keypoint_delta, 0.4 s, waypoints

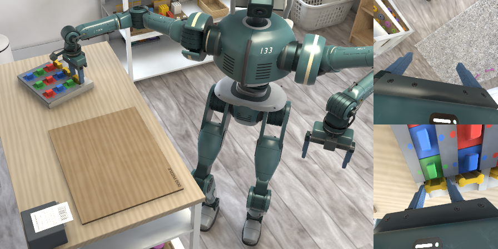R -443 1190 1590, 0 100 0, -70 0 71, 51. L 440 1006 958, 0 100 0, 94 0 -33, 110. Base. Camera 2092, 1 67 74, 100 -2 0

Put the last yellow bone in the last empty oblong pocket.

R500500500511500489489500510 L500500500 B500500500
